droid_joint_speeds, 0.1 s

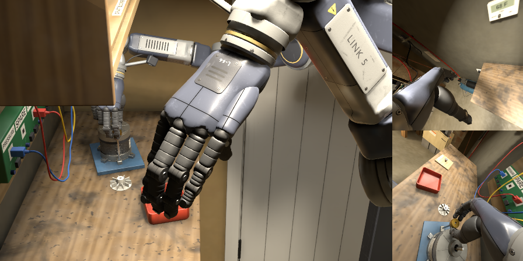R joints 76 67 -60 57 91 -93 -78, 452 -504 979, -1 0 -100, 59 80 0, 25, tips 16 26 125, 23 66 126, 6 66 124, -10 40 62, -21 40 56. L joints 23 104 -28 51 33 -110 27, 626 278 1353, 4 -8 -100, -93 -36 -1, 96, tips 15 12 123, 21 -106 124, 4 -106 125, -13 -107 122, -28 -104 102. Torso joints 632. Base. Camera 850 722 1678, -40 -78 -48, -89 46 0

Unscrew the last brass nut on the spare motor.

[0.06, -0.05, 0.01, 0.11, -0.04, 0.06, 0.13, 0.69, 0.000, 0.000, 0.000, 0.000, 0.000, 0.000, 0.005, 0.010, 0.010, 0.000, 0.000, 0.000, 0.000, 0.000, 0.000, 0.00, 0.00, 0.00, 0.00, 0.00, 0.00, 0.00, 0.00, 0.000, 0.000, 0.000, 0.000, 0.000, 0.000, 0.000, 0.000, 0.000, 0.000, 0.000, 0.000, 0.000, 0.000, 0.000, 0.000, 0.000, 0.000, 0.00]
